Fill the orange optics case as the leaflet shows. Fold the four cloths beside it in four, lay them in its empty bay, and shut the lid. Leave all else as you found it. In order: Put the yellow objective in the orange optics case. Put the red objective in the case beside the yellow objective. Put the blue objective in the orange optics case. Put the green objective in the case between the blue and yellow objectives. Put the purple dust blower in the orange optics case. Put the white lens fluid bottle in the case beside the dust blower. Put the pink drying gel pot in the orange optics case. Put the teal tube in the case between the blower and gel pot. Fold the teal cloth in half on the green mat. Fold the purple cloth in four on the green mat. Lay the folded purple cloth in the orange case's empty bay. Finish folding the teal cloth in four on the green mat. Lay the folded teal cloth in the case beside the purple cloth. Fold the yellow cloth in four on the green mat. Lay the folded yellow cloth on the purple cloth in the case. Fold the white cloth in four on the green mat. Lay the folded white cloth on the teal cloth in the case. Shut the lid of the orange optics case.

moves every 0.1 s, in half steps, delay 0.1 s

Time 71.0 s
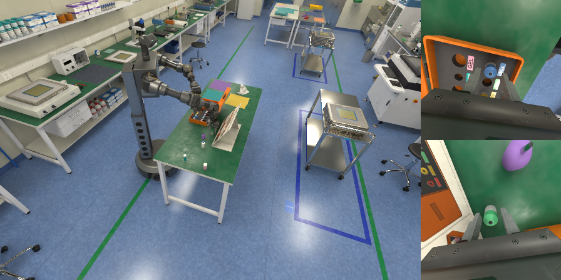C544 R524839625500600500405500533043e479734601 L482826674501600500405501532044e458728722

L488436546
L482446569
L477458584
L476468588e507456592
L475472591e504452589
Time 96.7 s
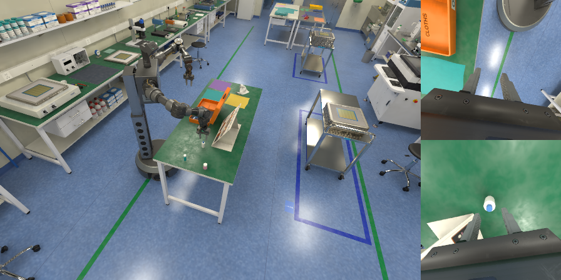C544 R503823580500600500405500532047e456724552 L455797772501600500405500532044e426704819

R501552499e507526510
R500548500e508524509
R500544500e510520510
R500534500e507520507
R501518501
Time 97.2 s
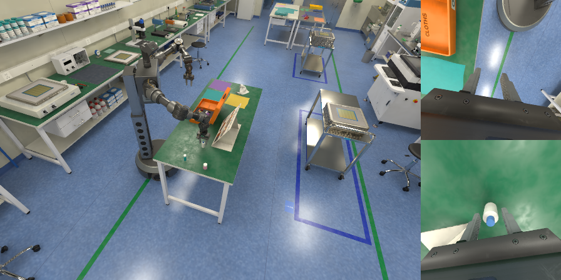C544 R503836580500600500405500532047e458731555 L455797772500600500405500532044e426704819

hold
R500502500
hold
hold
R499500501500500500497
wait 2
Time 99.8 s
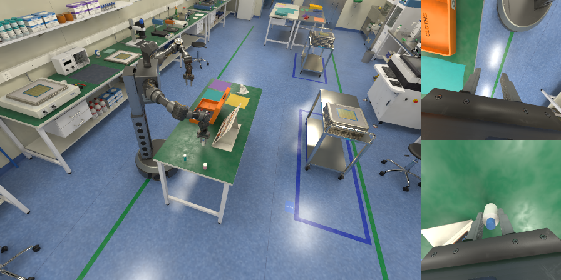C544 R503831580500600500405500532031e457729553 L455797772500600500405500532044e426704819

R489438538e500462500
R483456564
R478474586
R475486594
R474492592
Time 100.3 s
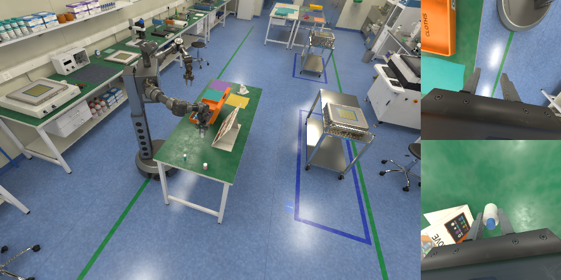C544 R499815592501600500405501532031e458721555 L455797772500600500405500532044e426704819

R475492594e535494544
R475492594e538490549
R475490594e539492557
R481492597e541494565
R487494597
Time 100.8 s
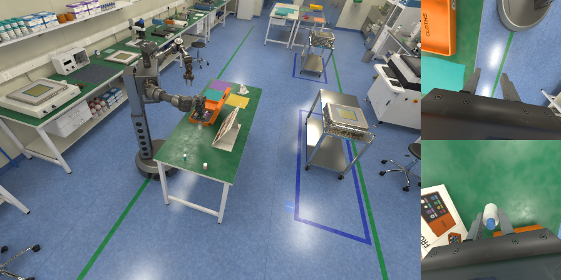C544 R493813617501600500405501532031e468720568 L455797772501600500405500532044e426704819

R496494596
R504494595e537494581
R512494598e534478589
R519496594e529478596
R526498593e524492590
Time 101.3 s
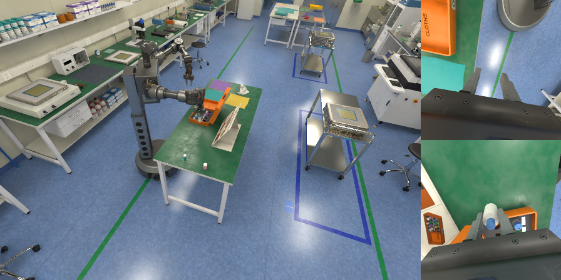C544 R492812643500600500405500532031e478718590 L455797772500600500405500532044e426704819

R532498593e519502591
R532500590e514502591
R534500589
R535498590
R535498590
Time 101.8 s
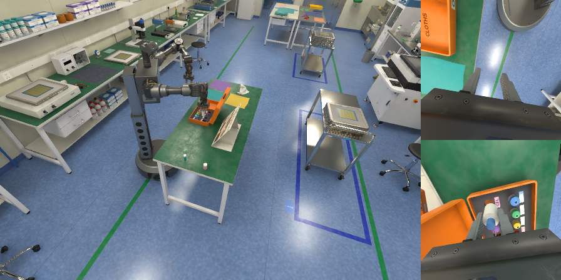C544 R500812667500600499405500532031e483717615 L455797772500600500405500532044e426704819

R533498592
R533498592
R534498589
R534502586
R527516573501500499500
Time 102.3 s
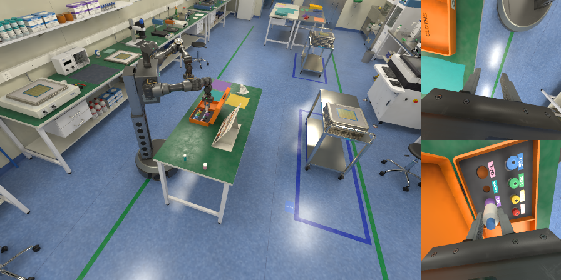C544 R509811692500600499405500532031e481720643 L455797772500600500405500532044e426704819

R521532555
R515546527
R510550507
R504548499
R501544499
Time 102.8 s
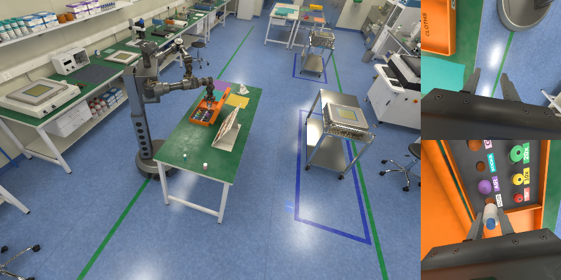C544 R514820704500600500405500532031e474730661 L455797772501600500405500532044e426704819

R500532497
R501520499
hold
hold
hold
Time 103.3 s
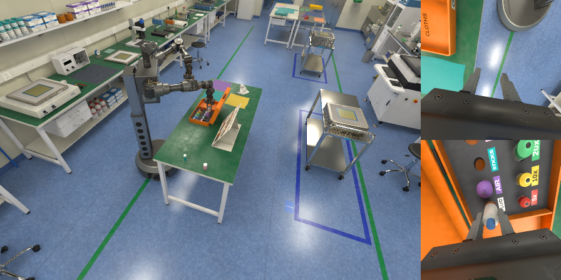C544 R515828704500600500405500532031e473736663 L455797772500600500405500532044e426704819

hold
R500502500
R500504500
R500508500
R500510500
R500514500
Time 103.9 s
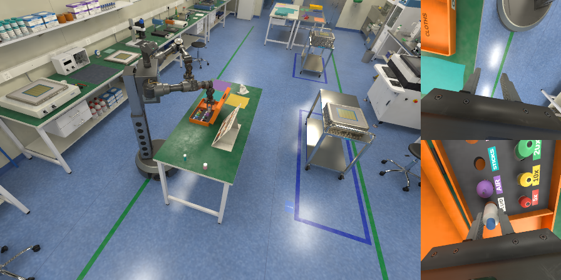C544 R515828704500600500405500532031e472737663 L455797772500600500405500532044e426704819

R500516500
R501518499
R501518499
R500518500
R497516500
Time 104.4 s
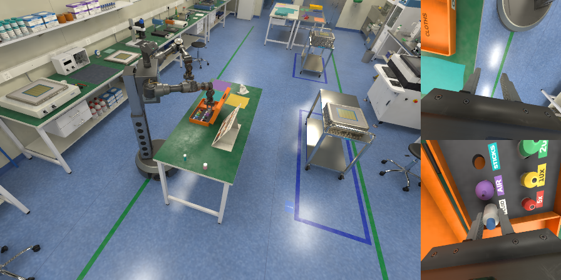C544 R515833704500600500405500532031e471741665 L455797772500600500405500532044e426704819

R500510500
R500506500
hold
hold
hold
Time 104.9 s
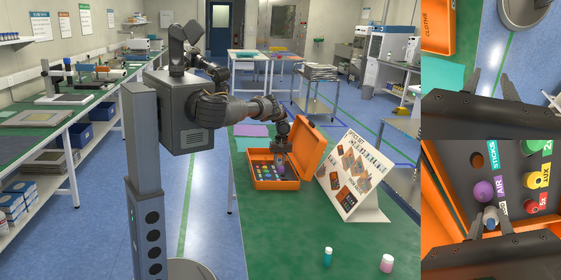C521 R597688640500600500400500500031e566595590 L519650686500600500400500501044e476556721

R502500499500500500515
hold
hold
hold
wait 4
R498488501
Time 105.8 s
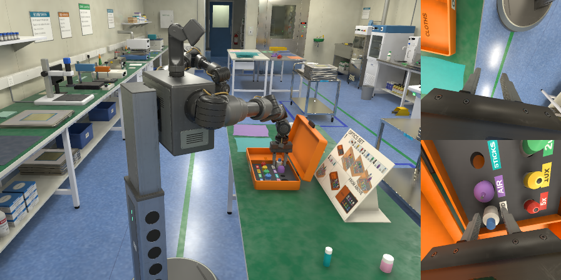C521 R597688640500600500400500500046e566595590 L519650686500600500400500501044e476556721

R498476501
R499456498
R498438496
R498424495
R496426486
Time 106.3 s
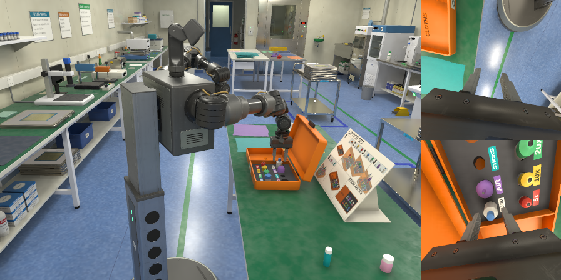C521 R597681640500600500400500500046e570588588 L519650686500600500400500501044e476556721

R498446453e557442437
R497474418
R497490398
R497498393501500502503
R496498396
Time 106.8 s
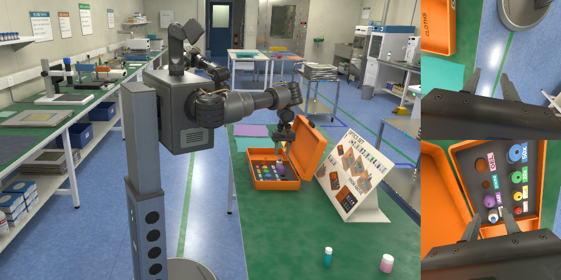C521 R596667625501600500400501500046e585576569 L519650686500600500400500501044e476556721

R495500399498500501500
R495500397e533486404
R496500394
R498498395
R500500394
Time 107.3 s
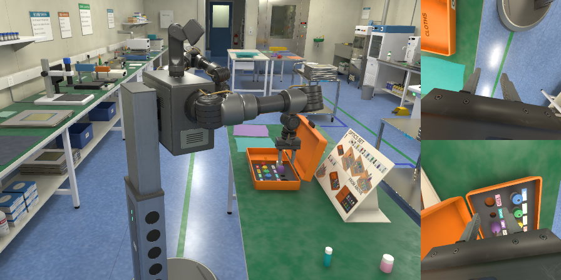C521 R595667598501600500400501500049e596573542 L519650686500600500400500501044e476556721

R502500398498500501503
R504500399
R512500400
R517500398e495494397
R521502398501500502500e487492405
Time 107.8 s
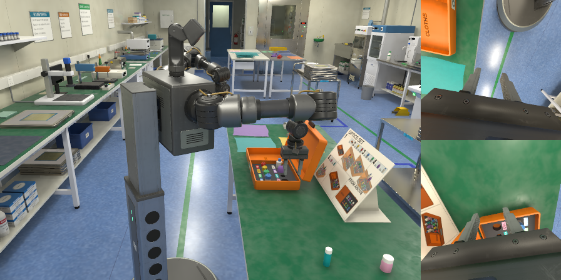C521 R596667570501600500400501500052e598573515 L519650686500600500400500501044e476556721

R525502401
R530504403
R533502404
R536504405
R538504406
